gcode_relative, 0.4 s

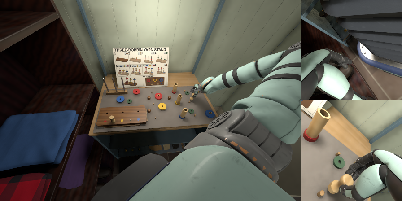R 303 -600 902, 0 0 -100, 72 -70 0, 18, tips 13 23 104, 18 55 105, 3 53 105. L 39 246 467, -25 13 -96, -85 44 28, 81, tips 13 10 103, 18 -89 104, 3 -90 105. Base. Head -36 48. Camera 85 -48 1435, 50 -39 -77, -58 -81 3

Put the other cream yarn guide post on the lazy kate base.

T1 G91 G1 X36.4 Y22.2 Z27.8 A-0.1 B0.0 C13.2 S3.6
